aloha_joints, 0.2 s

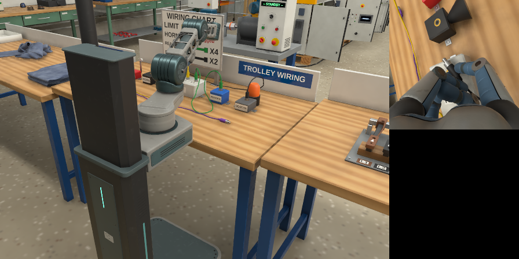R joints -21 10 58 52 -70 53 146, 624 359 954, -18 55 -82, 25 -78 -57, 0, tips 0 22 127, 14 0 156, 0 -18 95, -15 0 157. Torso joints 595. Base. Camera -718 -719 1468, 73 51 -46, 58 -82 0
[-0.367, 0.182, 1.008, 0.912, -1.215, 0.916, 2.555, 0.00, 0.000, 0.022, 0.127, 0.014, 0.000, 0.156, 0.000, -0.018, 0.095, -0.015, 0.000, 0.157, 0.595, 0.000, 0.000, 0.000]

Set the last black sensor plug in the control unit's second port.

[-0.330, 0.136, 1.018, 0.853, -1.270, 0.929, 2.633, 0.00, 0.000, 0.029, 0.120, -0.001, 0.000, 0.147, 0.000, -0.023, 0.097, 0.001, 0.001, 0.148, 0.595, 0.000, 0.000, 0.000]
